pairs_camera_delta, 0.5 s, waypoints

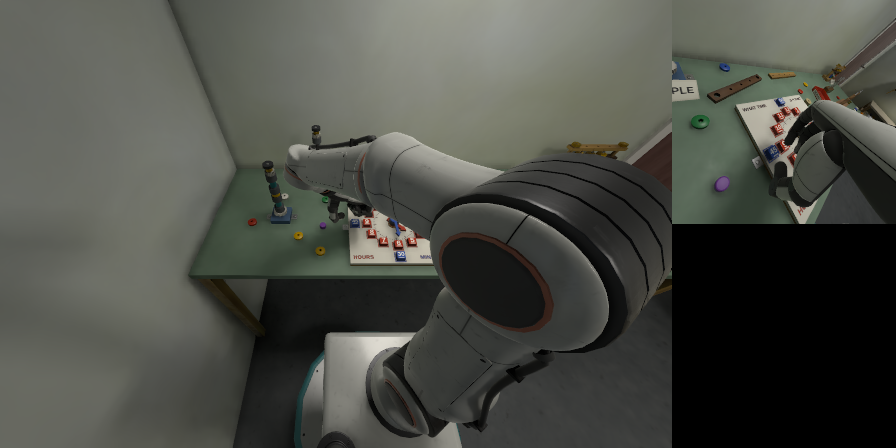R 45 -29 736, 3 64 77, 85 -42 32, 20, tips 24 37 155, 24 96 157, 9 62 105, -14 57 94, -30 55 84. Base. Head 0 50. Camera 1410, 0 -64 -77

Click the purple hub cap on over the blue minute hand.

position x=-85 y=+11 z=+39 rotation rx=+0.4 ry=-11.4 rz=-13.2 thumb thumb_x=+0 thumb_y=+0 thumb_z=-1 index index_x=+0 index_y=-1 index_z=+0 middle middle_x=+0 middle_y=+0 middle_z=+0 ring ring_x=+0 ring_y=+0 ring_z=+0 little little_x=+0 little_y=+0 little_z=+0 | base forward=+0 left=+0 turn_left=+0.0 | head pan=+0.1 tilt=+0.0
